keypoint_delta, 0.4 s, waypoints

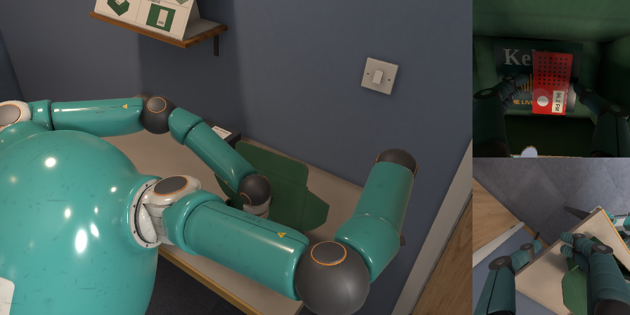R 296 680 561, 1 100 0, -97 1 -23, 28, tips 0 -23 146, 12 22 147, -12 22 146. L 75 837 708, 8 99 15, 85 1 -52, 77, tips 0 44 145, 12 -43 147, -12 -55 147. Base. Camera 871, 1 61 79, 100 -2 0

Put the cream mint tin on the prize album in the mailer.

R500499500505500502496500499t500500500i500500500m500500500 L484412508498498502506500497t500499500i500501500m500505500 B500500500
